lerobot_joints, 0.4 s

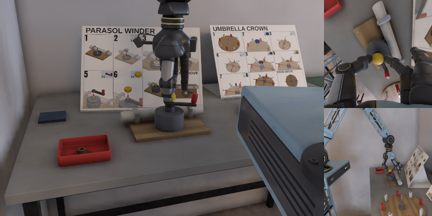R joints -35 30 1 119 0 31 47, 517 329 894, 0 1 -100, 98 -20 0, 28, tips 0 -27 176, 30 95 176, 0 24 177, -30 95 176. Torso joints 488. Camera -230 354 1139, 93 -1 -36, 0 -100 2
{"j1.pos": -34.8, "j2.pos": 29.5, "j3.pos": 0.9, "j4.pos": 118.9, "j5.pos": -0.2, "j6.pos": 31.2, "j7.pos": 47.4, "grip.pos": 18, "thumb_x.pos": 0.0, "thumb_y.pos": -26.9, "thumb_z.pos": 175.5, "index_x.pos": 30.3, "index_y.pos": 94.9, "index_z.pos": 176.2, "middle_x.pos": 0.0, "middle_y.pos": 24.0, "middle_z.pos": 177.4, "ring_x.pos": -30.3, "ring_y.pos": 94.8, "ring_z.pos": 176.5, "t1.pos": 487.6}

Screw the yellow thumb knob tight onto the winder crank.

{"j1.pos": -45.8, "j2.pos": 30.2, "j3.pos": -12.3, "j4.pos": 118.8, "j5.pos": 11.5, "j6.pos": 31.8, "j7.pos": 85.6, "grip.pos": 9, "thumb_x.pos": 0.0, "thumb_y.pos": -19.1, "thumb_z.pos": 172.6, "index_x.pos": 30.3, "index_y.pos": 95.0, "index_z.pos": 176.1, "middle_x.pos": 0.0, "middle_y.pos": 10.6, "middle_z.pos": 173.2, "ring_x.pos": -30.3, "ring_y.pos": 94.7, "ring_z.pos": 176.6, "t1.pos": 487.5}
